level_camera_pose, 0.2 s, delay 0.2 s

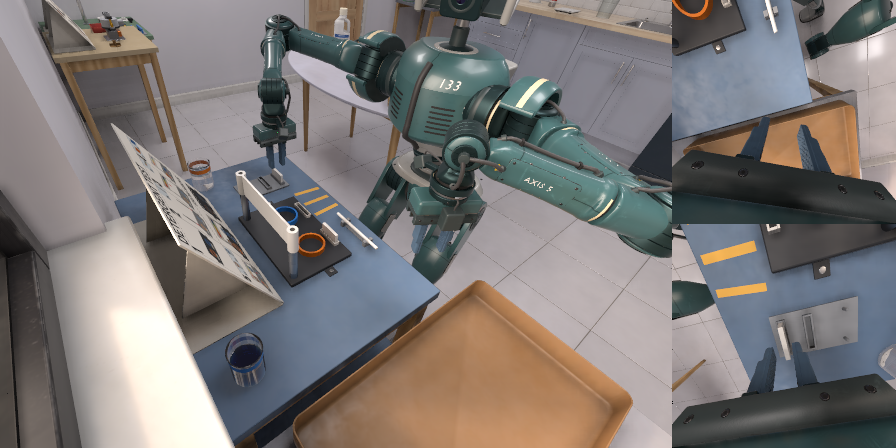R -140 531 848, 0 100 0, -80 0 -60, 24. L 205 437 438, -1 100 0, 99 1 13, 40. Base. Camera 599, 4 67 74, 100 -7 0
R465633462500600500420500440024 L551609360499600500599501513040 B500500500

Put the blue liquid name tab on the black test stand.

R465640462500600500420500440024
